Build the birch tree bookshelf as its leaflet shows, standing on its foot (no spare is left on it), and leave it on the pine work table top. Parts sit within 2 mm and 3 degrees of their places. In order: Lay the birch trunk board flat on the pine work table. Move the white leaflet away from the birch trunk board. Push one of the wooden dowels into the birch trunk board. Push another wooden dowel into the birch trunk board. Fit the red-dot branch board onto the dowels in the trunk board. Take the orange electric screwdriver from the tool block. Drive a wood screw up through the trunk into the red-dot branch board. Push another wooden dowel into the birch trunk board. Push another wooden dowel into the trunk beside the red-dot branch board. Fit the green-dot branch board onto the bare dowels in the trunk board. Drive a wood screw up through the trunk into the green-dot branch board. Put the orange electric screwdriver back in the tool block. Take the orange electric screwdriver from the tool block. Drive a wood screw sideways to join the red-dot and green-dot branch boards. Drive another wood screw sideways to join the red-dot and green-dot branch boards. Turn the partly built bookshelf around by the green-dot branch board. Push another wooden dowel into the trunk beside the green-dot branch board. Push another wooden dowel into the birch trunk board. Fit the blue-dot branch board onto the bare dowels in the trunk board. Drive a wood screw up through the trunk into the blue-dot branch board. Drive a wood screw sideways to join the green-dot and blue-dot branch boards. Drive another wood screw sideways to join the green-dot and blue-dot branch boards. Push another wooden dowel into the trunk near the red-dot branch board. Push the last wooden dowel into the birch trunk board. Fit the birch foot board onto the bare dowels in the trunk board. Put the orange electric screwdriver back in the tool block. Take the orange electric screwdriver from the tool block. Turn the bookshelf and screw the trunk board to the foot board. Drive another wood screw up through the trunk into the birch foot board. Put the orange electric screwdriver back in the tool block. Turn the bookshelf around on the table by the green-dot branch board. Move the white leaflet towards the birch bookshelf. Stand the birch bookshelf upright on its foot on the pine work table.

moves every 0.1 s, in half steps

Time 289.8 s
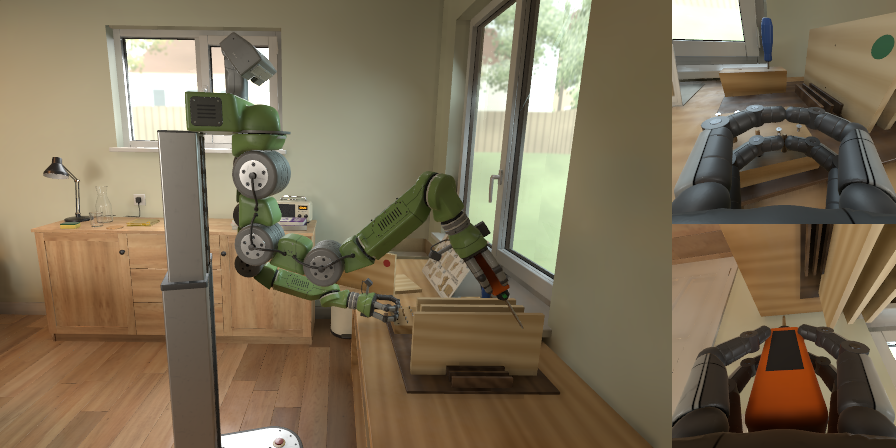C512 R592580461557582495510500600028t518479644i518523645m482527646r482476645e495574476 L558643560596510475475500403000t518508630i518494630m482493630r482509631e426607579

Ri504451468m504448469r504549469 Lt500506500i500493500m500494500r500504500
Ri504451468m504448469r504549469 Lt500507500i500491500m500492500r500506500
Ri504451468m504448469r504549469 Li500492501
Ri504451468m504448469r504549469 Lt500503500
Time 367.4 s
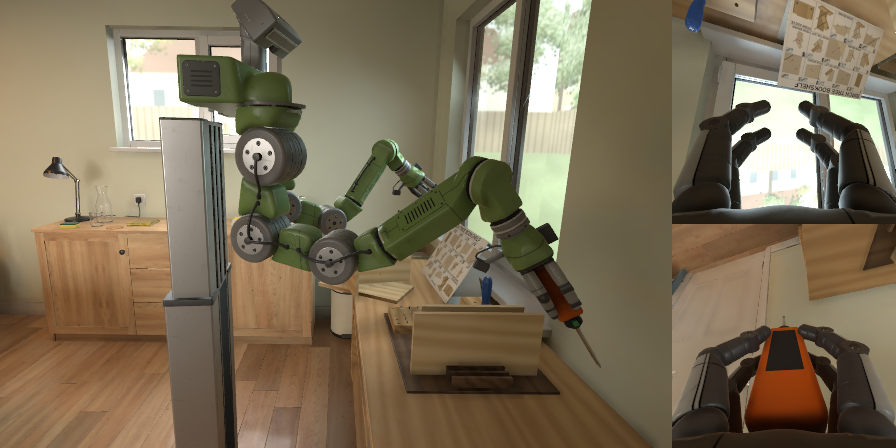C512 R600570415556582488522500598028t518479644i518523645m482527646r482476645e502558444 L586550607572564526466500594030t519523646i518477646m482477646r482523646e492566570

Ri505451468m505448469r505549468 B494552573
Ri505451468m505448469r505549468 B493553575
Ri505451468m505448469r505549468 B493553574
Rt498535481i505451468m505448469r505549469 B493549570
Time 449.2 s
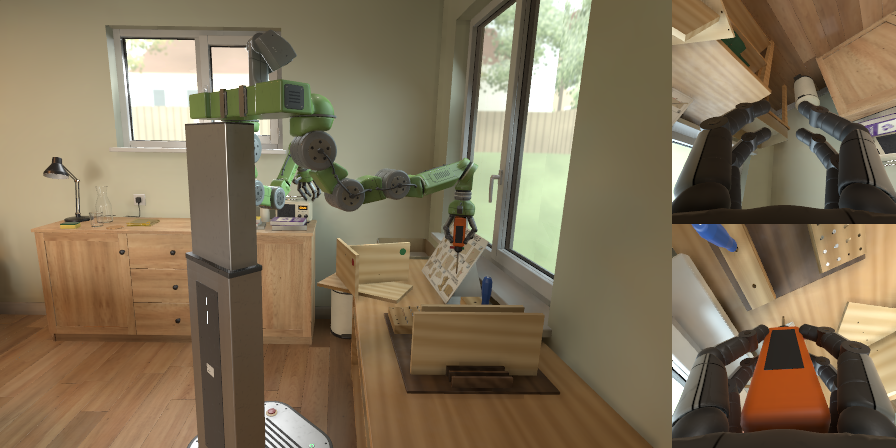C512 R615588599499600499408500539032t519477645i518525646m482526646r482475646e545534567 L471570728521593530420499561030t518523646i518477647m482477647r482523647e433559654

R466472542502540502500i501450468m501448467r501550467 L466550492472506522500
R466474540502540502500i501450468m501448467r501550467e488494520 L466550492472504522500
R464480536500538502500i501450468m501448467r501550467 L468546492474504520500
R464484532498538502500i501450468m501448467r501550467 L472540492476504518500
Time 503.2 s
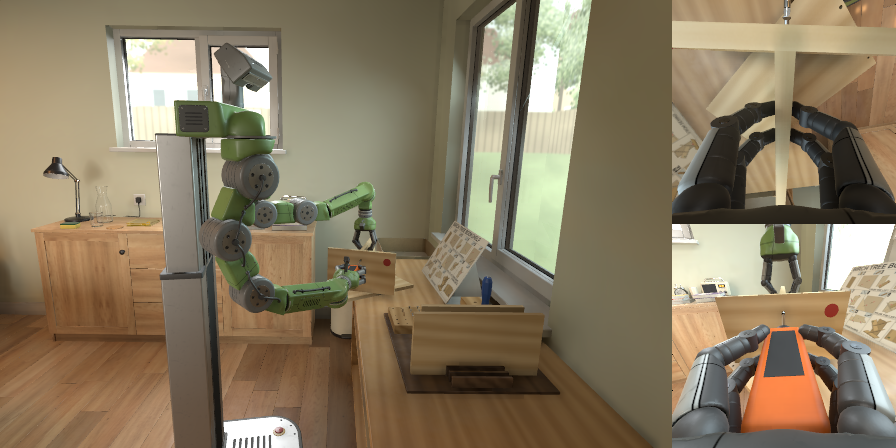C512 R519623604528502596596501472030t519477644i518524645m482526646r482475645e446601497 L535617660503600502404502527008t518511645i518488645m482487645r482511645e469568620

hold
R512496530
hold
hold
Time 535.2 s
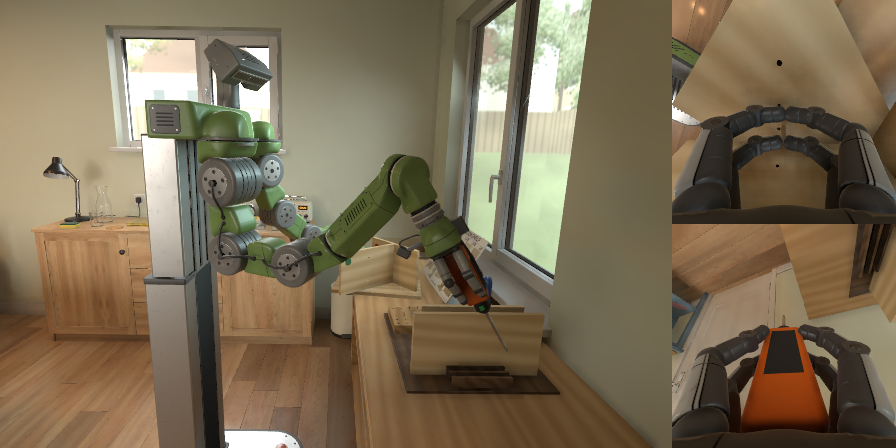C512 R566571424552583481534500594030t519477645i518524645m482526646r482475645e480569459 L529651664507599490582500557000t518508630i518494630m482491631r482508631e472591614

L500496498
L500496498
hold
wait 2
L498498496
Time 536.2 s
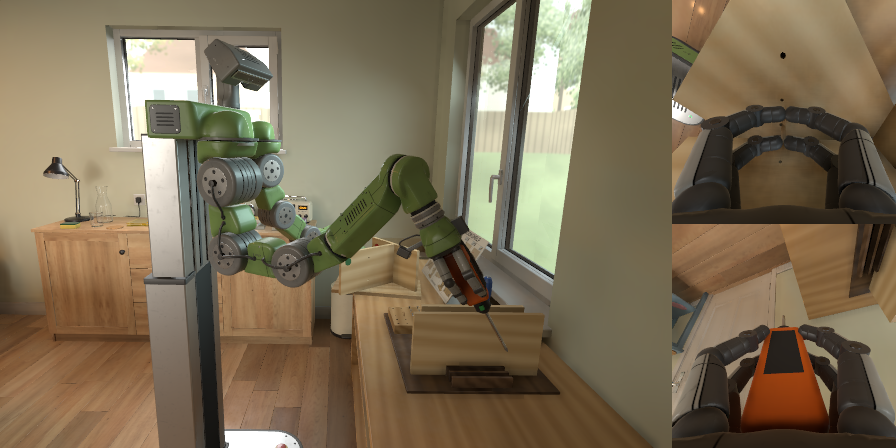C512 R566571424552583481534500594030t519477645i518524645m482526646r482475645e480569459 L529651662507599490582500557000t518508630i518494630m482491631r482508631e471592612

L496504494
L498504498
L498506500
L498506500
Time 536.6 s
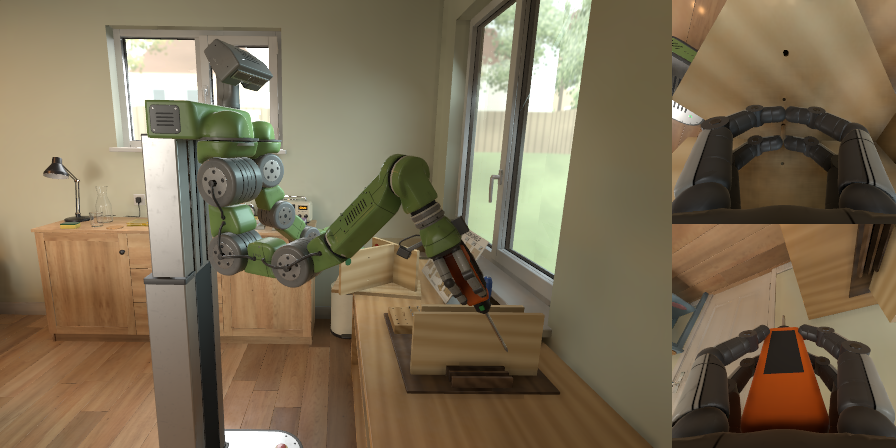C512 R566571424552583481534500594030t519477645i518524645m482526646r482475645e480569459 L529652661507599490582500557000t518508630i518494630m482491631r482508631e471592612

L498504500
L498502500
hold
hold
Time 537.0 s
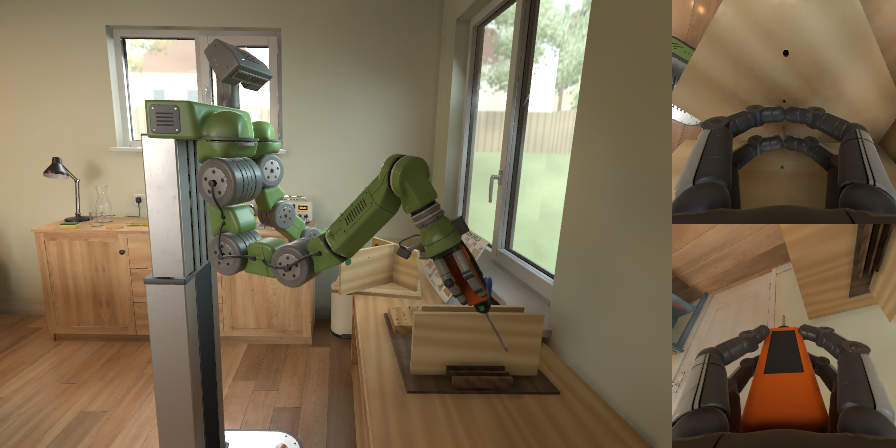C512 R566571424552583481534500594030t519477645i518524645m482526646r482475645e480569459 L529653661507599490582500557000t518508630i518494630m482491631r482508631e471593612

Rt500535481i499450466m499450471r499550469
hold
L496500500
hold
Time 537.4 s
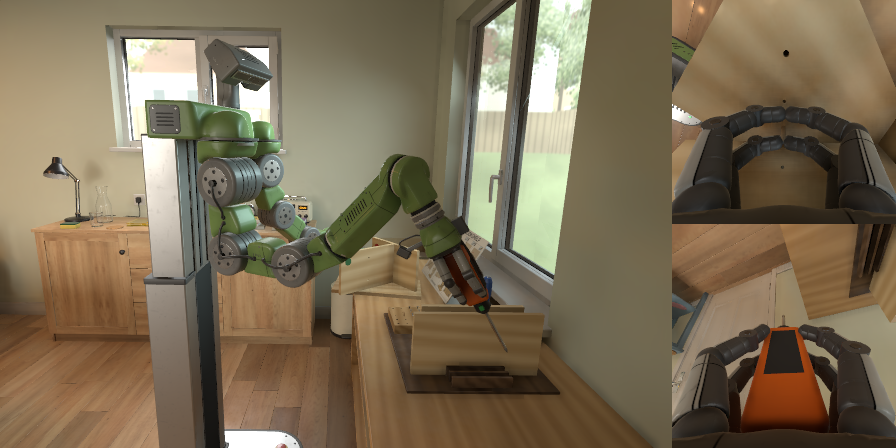C512 R566571424552583481534500594030t520478645i518524645m482526646r482475646e480569459 L529653661507599490582500557000t518508630i518494630m482491631r482508631e471593612

hold
L496502500
hold
L498504500
hold
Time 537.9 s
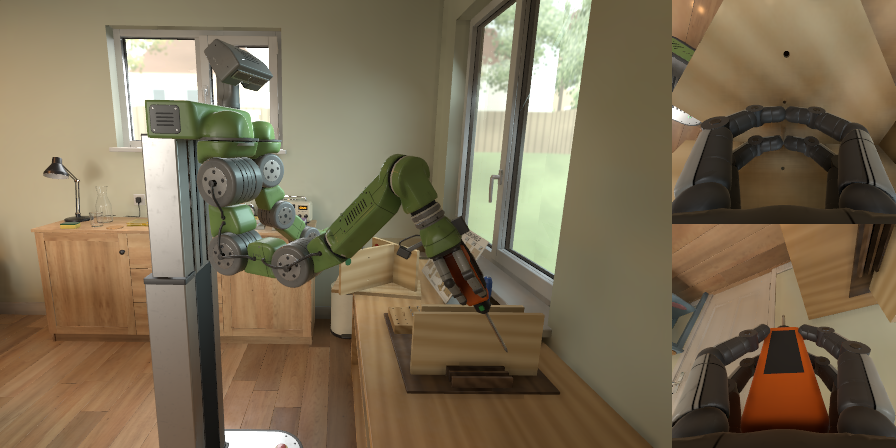C512 R566571424552583481534500594030t520478645i518524645m482526646r482475646e480569459 L529654661507599490582500557000t518508630i518494630m482491631r482508631e471593612

Lt500501500i500499500m500501499r500499499
Lt500504501i500495501m500497500r500503500
Lt500506501i500492501m500494500r500506500
Lt500506500r500506500
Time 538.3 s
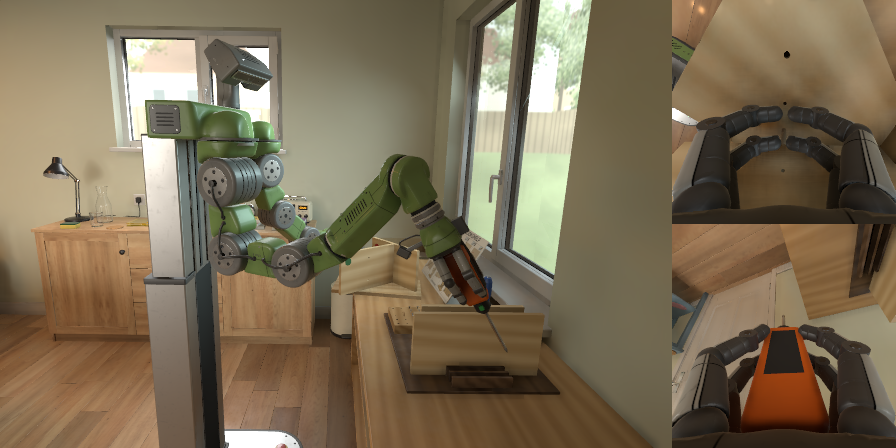C512 R566571424552583481534500594030t520478645i518524645m482526646r482475646e480569459 L529654661507599490582500557005t518511631i518491631m482489630r482510630e471593612

L498498500i500495500
hold
hold
hold
L500494498
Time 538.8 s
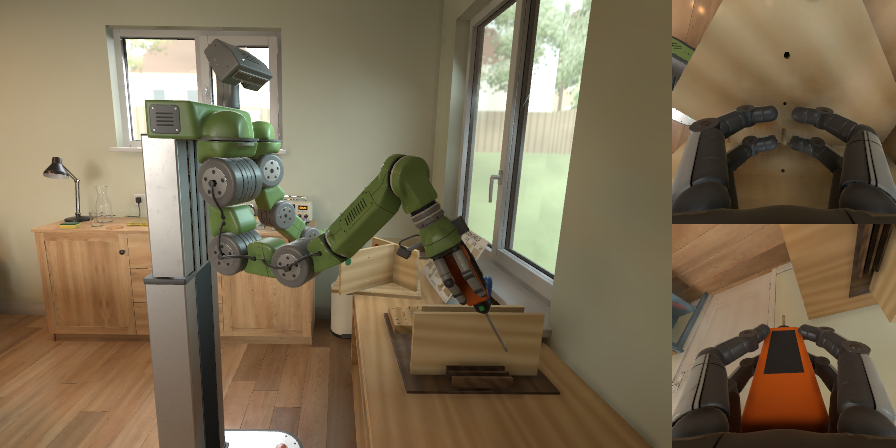C512 R566571424552583481534500594030t520478645i518524645m482526646r482475646e480569459 L529654661507599490582500557013t518515630i518486631m482486630r482514630e471593612

L500490496
L500488496
L500488496
L500492496
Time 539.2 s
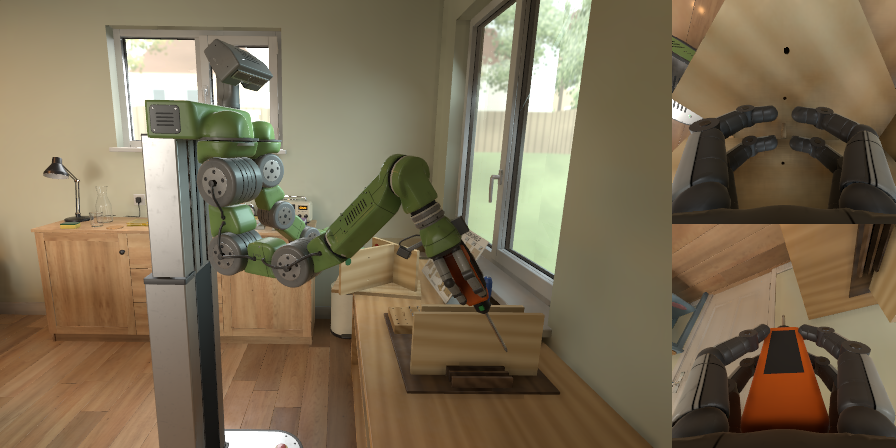C512 R566571424552583481534500594030t520478645i518524645m482526646r482475646e480569459 L529652660507599490582500557013t518515630i518486631m482486631r482514630e471593611

L500494498
hold
hold
Lt500497500i500503500m500503500r500498500
Lt500494500i500505500m500505500r500495500
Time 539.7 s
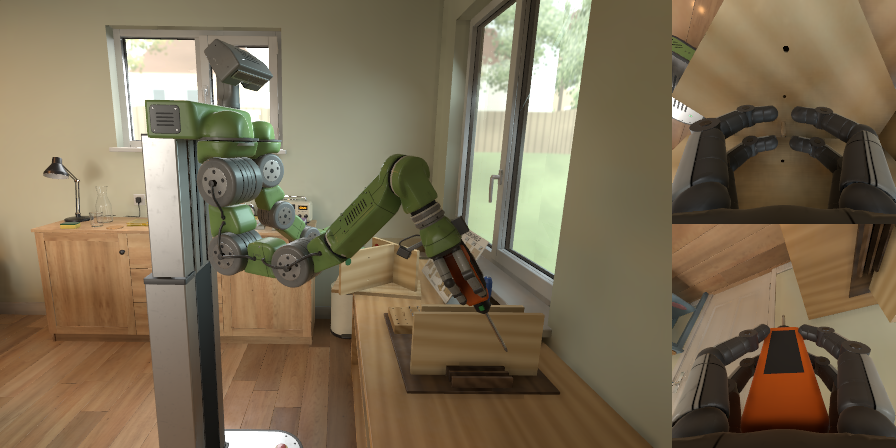C512 R566571424552583481534500594030t520478645i518524645m482526646r482475646e480569459 L530652660507599490582500557011t518513630i518487631m482487631r482514630e471592611

hold
Li500505500m500505500r500495500
Lt500497500i500505500m500505500r500495500
Lt500497500i500505500m500505500r500495500
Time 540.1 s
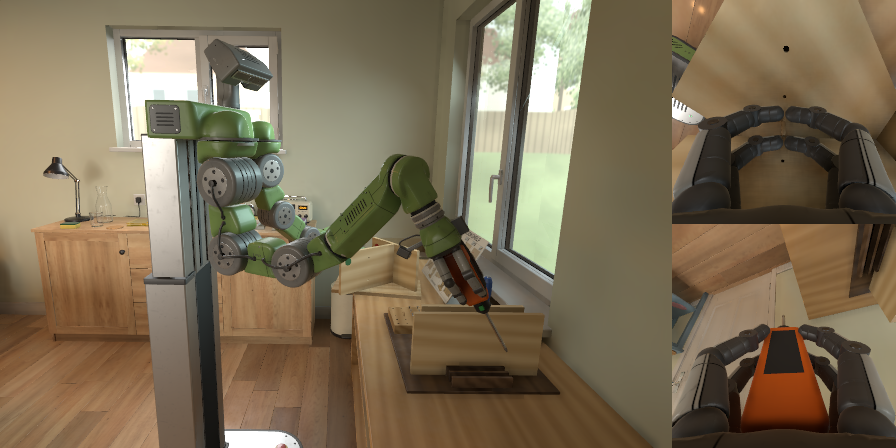C512 R566571424552583481534500594030t520478645i518524645m482526646r482475646e480569459 L530652660507599490582500557001t518509630i518492631m482492631r482509630e471592611

Lt500497500i500504500m500504500r500495500
L498502498i500501500m500501500r500499500
L498508498t500499499i500504498m500504498r500496498
L498512500t500498498i500505497m500505497
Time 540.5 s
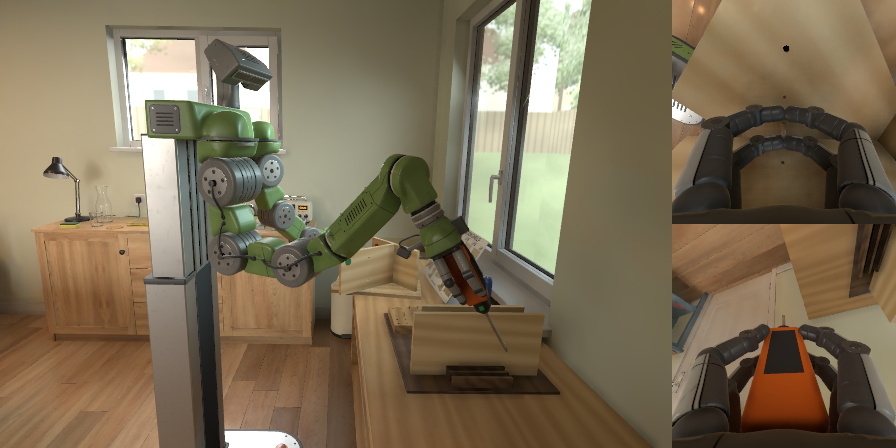C512 R566571424552583481534500594030t520478645i518524645m482526646r482475646e480569459 L530652660507599490582500557000t518507631i518494631m482493631r482507631e471592611

L498514500t500498499
L496516498t500498499
L496518498m500504499
L496518498
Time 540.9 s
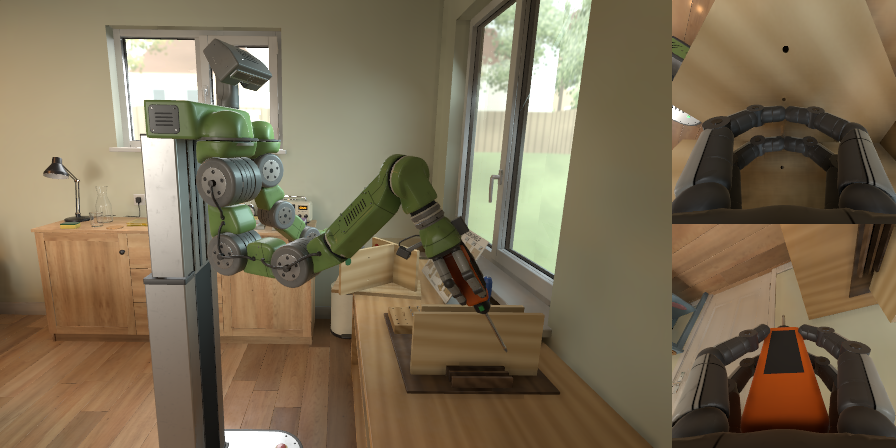C512 R565571423552583481534500594030t520478645i518524645m482526646r482475646e480569459 L530654660508599490582499557000t518507630i518495631m482494629r482506629e471593611

L496518498t500499499i500503498m500503500
L496518498r500497500
L496518498m500503500
Lr500498500
Lm500503500
hold
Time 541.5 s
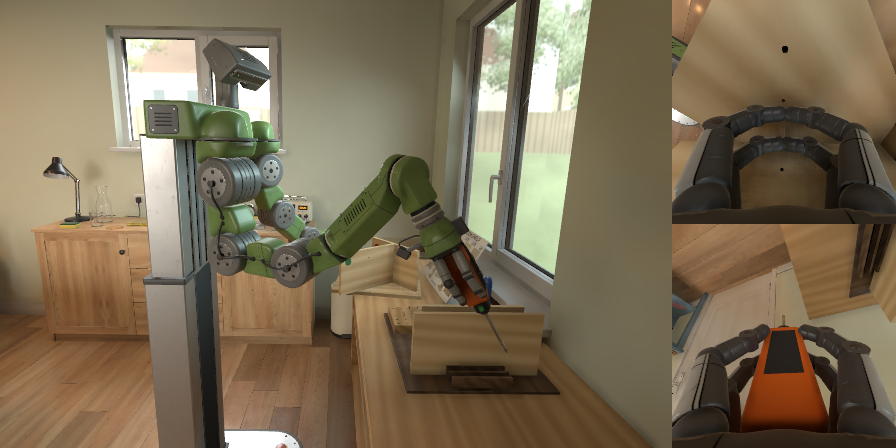C512 R565571423552583481534500594030t520478645i518524645m482526646r482475646e480569459 L530655660508599490582499557000t518507630i518495631m482494628r482506628e471593612

hold
L494500500
L494484502m500502501
L494460504r500498500
L496438506t500499499r500498499
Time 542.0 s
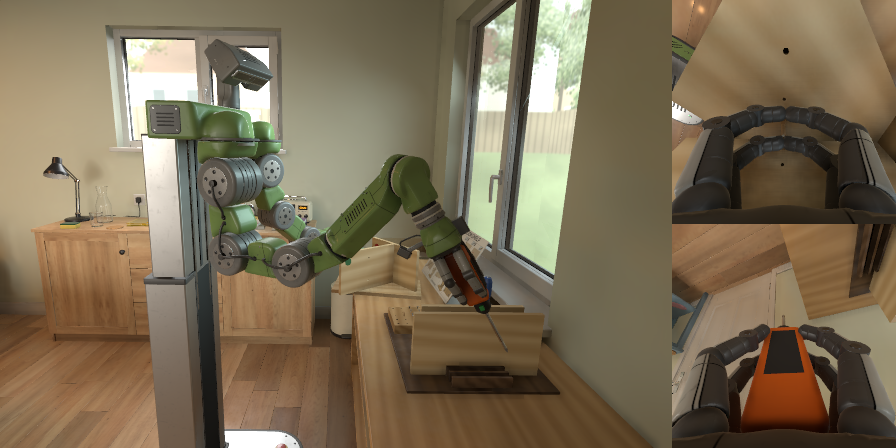C512 R566571424552583481534500594030t520478645i518524645m482526646r482475646e480569459 L529651661507599490582500557000t518507630i518495631m482494630r482507630e471592612

L496420508t500501500i500499499m500499500r500501500
L498408508500498502500t500506500i500493500m500493500r500507500
L502396508500496504500t500508500i500489500m500490500r500510500
L508390506500496504500
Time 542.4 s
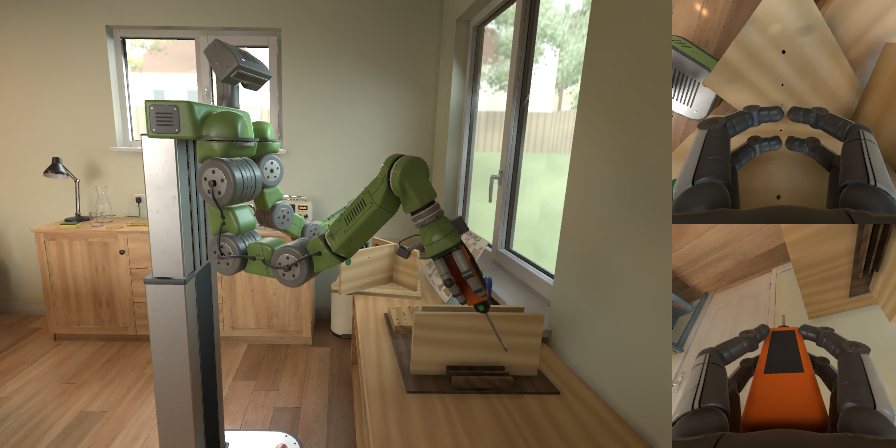C512 R566571424552583481534500594030t520478645i518524645m482526646r482475646e480569459 L529633662507599491581500558007t518512630i518490630m482489630r482511630e473586614

R498498500 L516390496500496504500r500505501
L522398482500496504500
L532416460500496504500
L544436440500494504500
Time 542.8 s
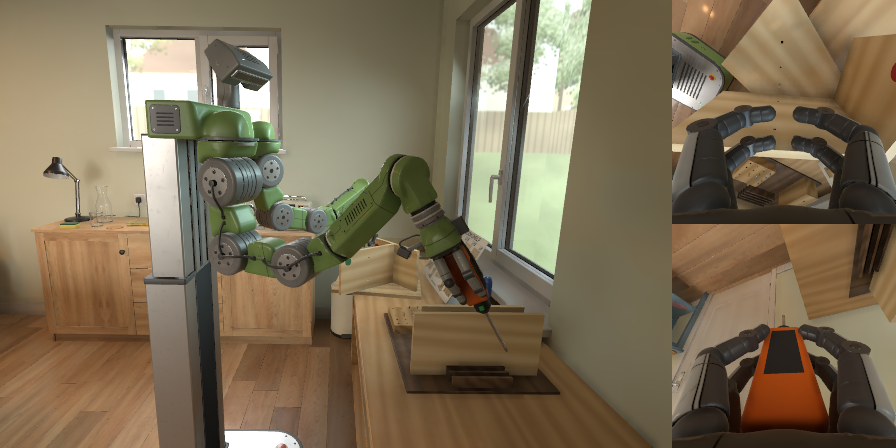C512 R566571424552583481534500594030t520478645i518524645m482526646r482475646e480569459 L534612659505600492579501561016t518516630i518484631m482484630r482516631e478574614

L550466422502494504500
L550494410502496504500i500501500m500501501r500499500
L548516404500496502500
L546526402500496502500
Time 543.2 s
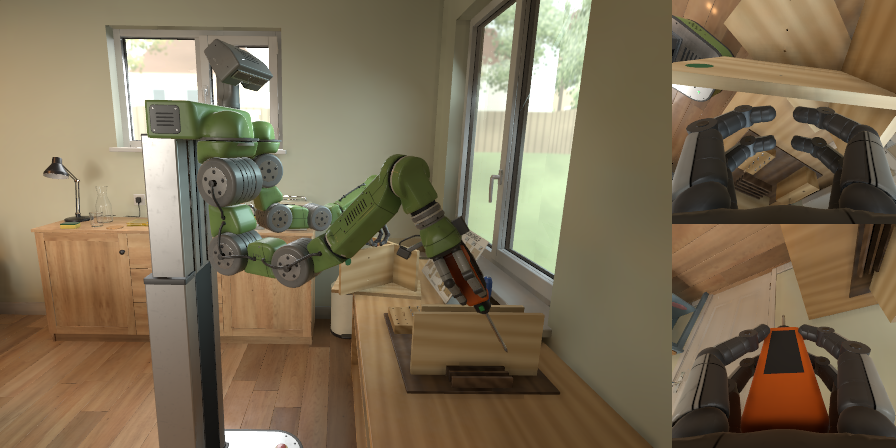C512 R566571424552583481534500594030t520478645i518524645m482526646r482475646e480569459 L544609644502600494577502564016t518516630i518484631m482484631r482516631e482571606

L540536402
L536542402500498500500
L532544404500496500500
L530546404500496500500
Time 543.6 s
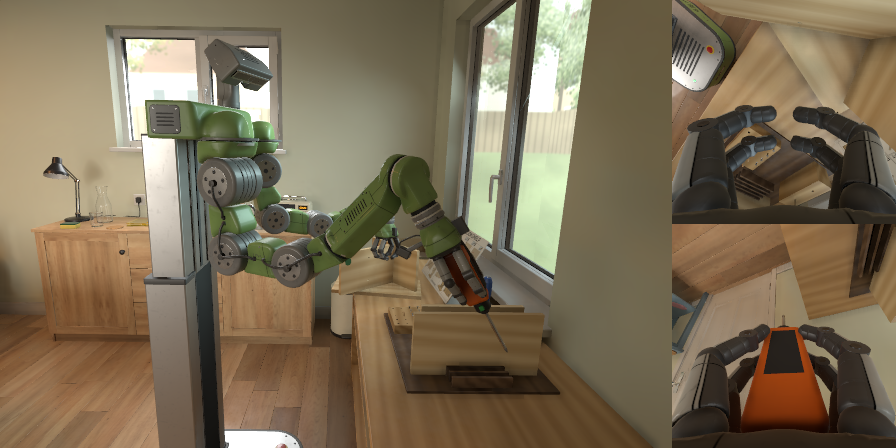C512 R566571424552583481534500594030t520478645i518524645m482526646r482475646e480569459 L554618621501600494575503566016t518516630i518485630m482484631r482516631e484577596

L526548402
L522550402502496498500
L518550402
L514552404500496500500
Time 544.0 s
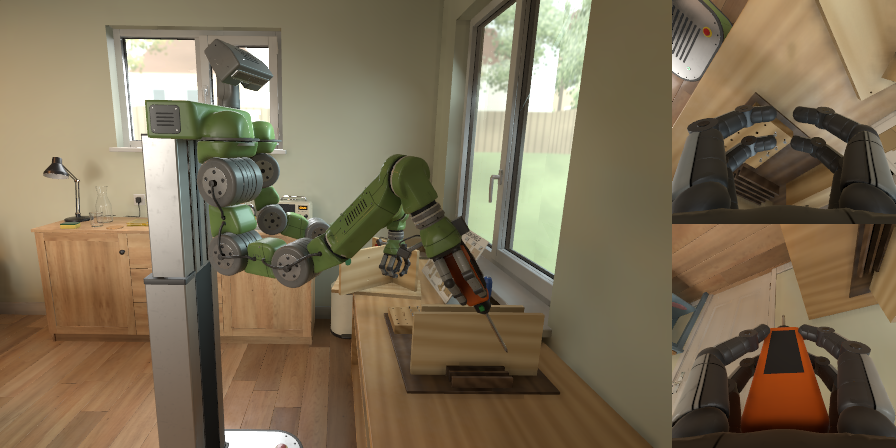C512 R566571424552583481534500594030t520478645i518524645m482526646r482475646e480569459 L559628603501600496574502568016t518516630i518485630m482484631r482516631e484582587

L510554404500496500500
L504556406502496500500
L496556412502496498500
L490552422500496498500
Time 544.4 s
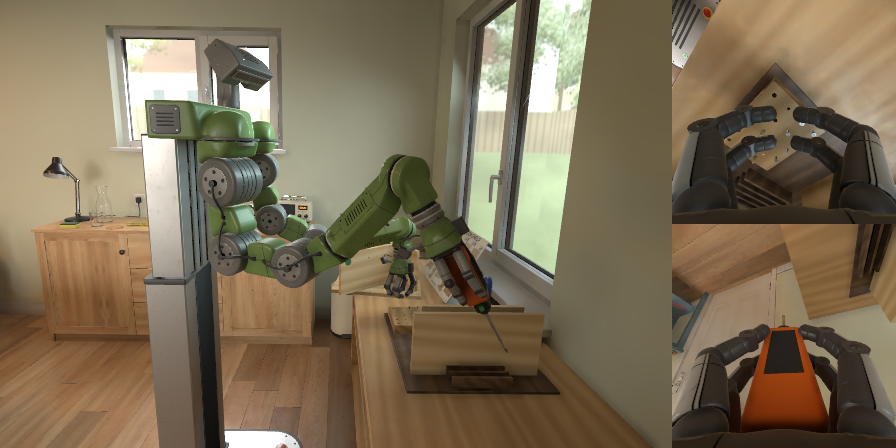C512 R566571423552583481534500594030t520478645i518524645m482526646r482475646e480569459 L561641580501600497572501570016t518516630i518485630m482484631r482516631e484586579

L486538442500496498500
L488526462
L494512484
L498502496
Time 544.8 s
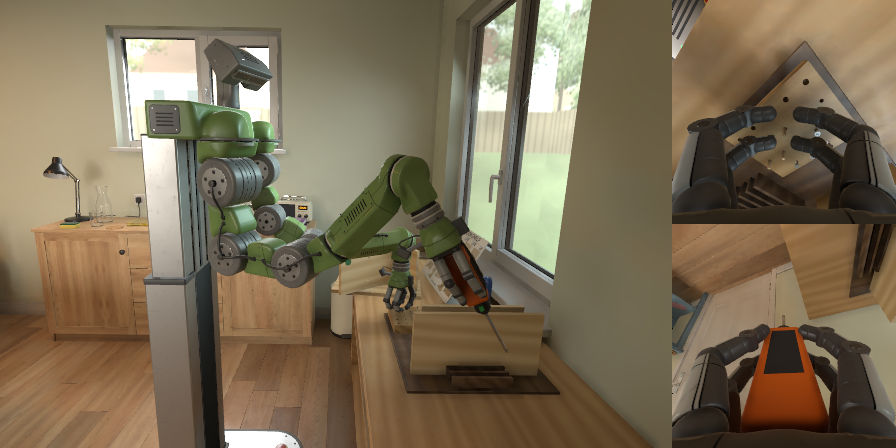C512 R566571423552583481534500594030t520478645i518524645m482526646r482475646e480569459 L559647571501600498570501571016t518516630i518485630m482484631r482516631e481589575

L498498502
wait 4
L498498502
Rt498535481i501450465m501450471r501550468
hold
Ri501450465m501450471r501550468 L498498502
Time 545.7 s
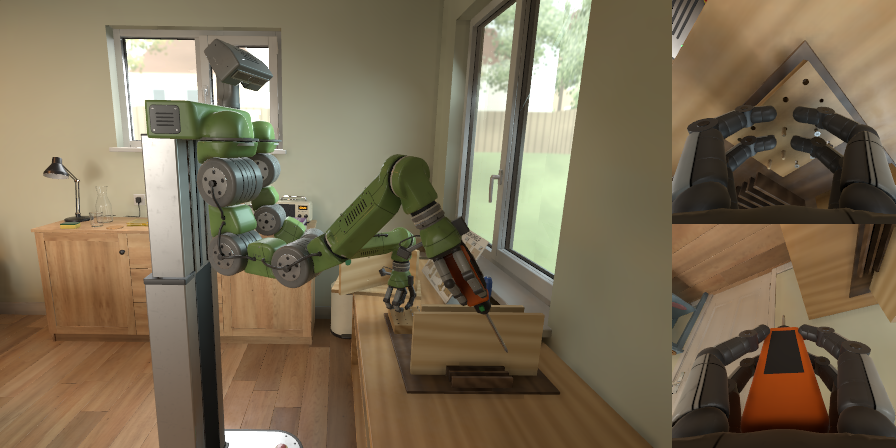C512 R566571423552583481534500594030t519478645i518524645m482526646r482475646e480569459 L559647571502600497570501571016t518516630i518485630m482484631r482516631e481589575

Ri501450465m501450471r501550469
L498500502
L500502502
L500506502500498498500
L500510500
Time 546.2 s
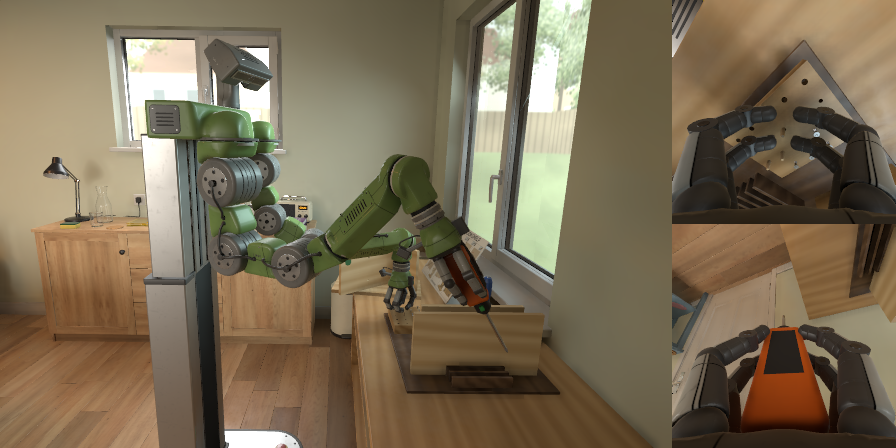C512 R566571423552583481534500594030t519477645i518524645m482526646r482475646e480569459 L560648571502600498570500571016t518516630i518485630m482484631r482516631e481589575

L498510500
L498506500
L498504502
hold
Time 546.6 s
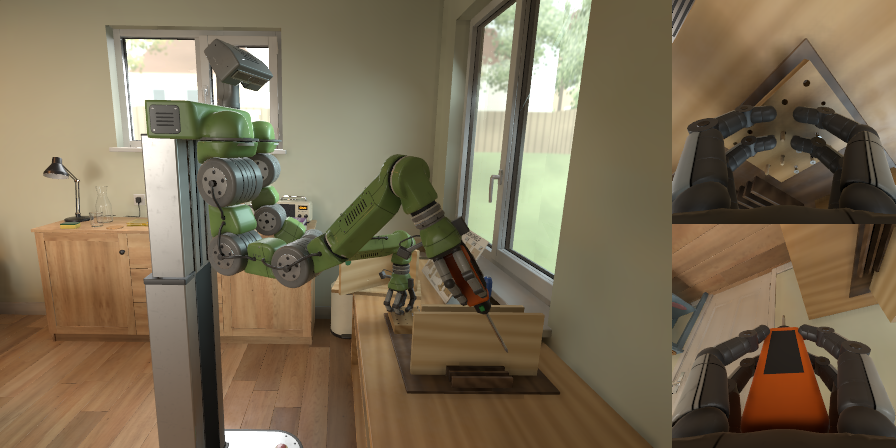C512 R566571423552583481534500594030t519477645i518524645m482526646r482475646e480569459 L560650571502600497570500572016t518516630i518485630m482484631r482516631e481590575

hold
Lt500498501i500503500m500503500r500497500
Lt500495501i500505500m500506500r500495500
Lr500495500
Lt500496500i500505500m500506500r500495500
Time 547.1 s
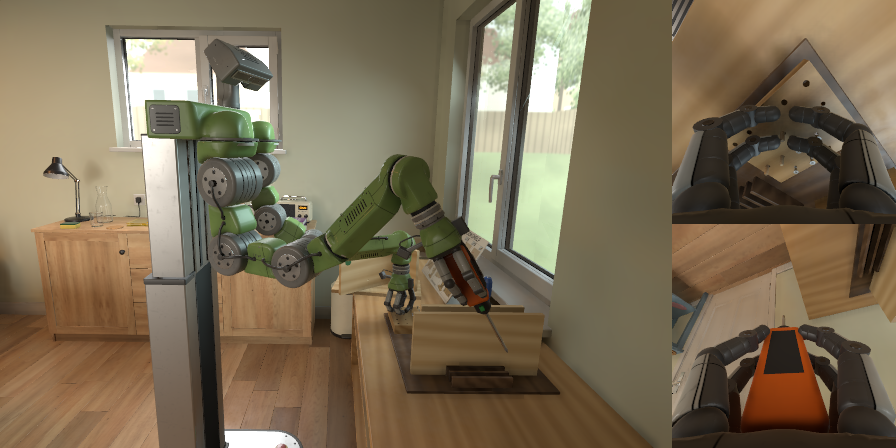C512 R566571423552583481534500594030t519477645i518524645m482526646r482475646e480569459 L560650571502600497570500572008t518512631i518488631m482489631r482512631e481590575

Lt500496500i500505500m500506500r500495500
Lt500496500i500505500m500506500r500495500
Lt500496500i500505500m500502500r500495500
Lt500496499m500500499r500500499
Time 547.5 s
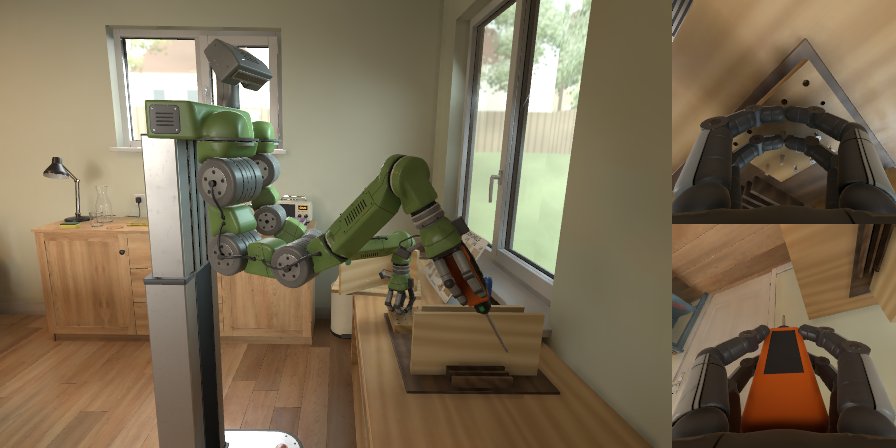C512 R566571423552583481534500594030t519477645i518524645m482526646r482475646e480569459 L560650571503600497570500572000t519507631i518494631m482492632r482508632e481590575

Lt500499498i500502498m500504497r500496497
L498496502i500502498m500506497r500496497
L498488500
L498484500
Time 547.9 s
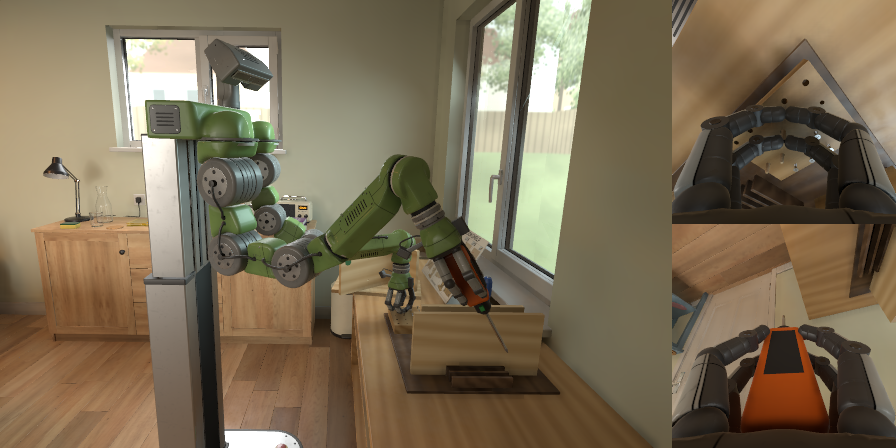C512 R566571423552583481534500594030t519477645i518524645m482526646r482475646e480569459 L560649571502600498570500572000t518508630i518494630m482492632r482509631e481590575

L498482500m500505497
L498482502
L498482502
L498486502
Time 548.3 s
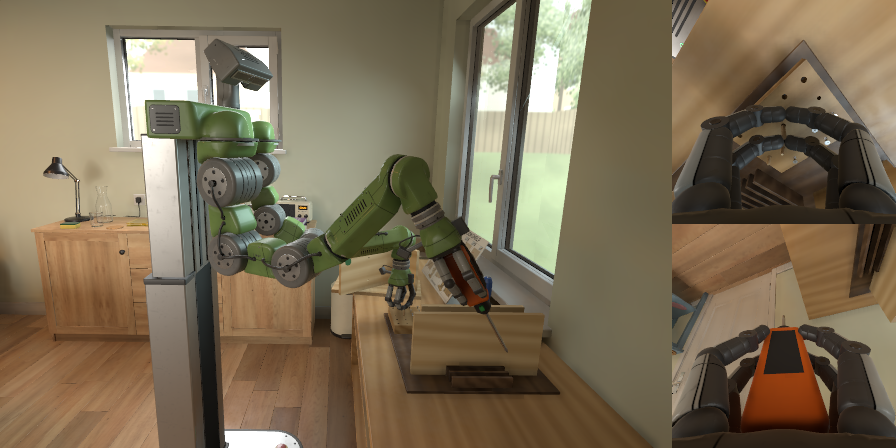C512 R566571423552583481534500594030t519477645i518524645m482526646r482475646e480569459 L560645571503600498570500572000t518508630i518494630m482493632r482509631e481589575

L498492502
hold
hold
L498498500
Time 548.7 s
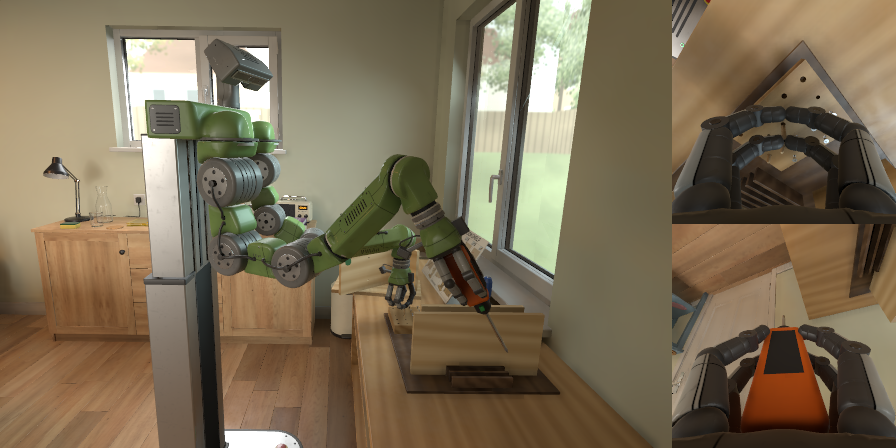C512 R566571423552583481534500594030t519477645i518524645m482526646r482475646e480569459 L560645571502600498570500572000t518508630i518494630m482493632r482509631e481588575

L498490500
L498464500
L498436502
L498410502
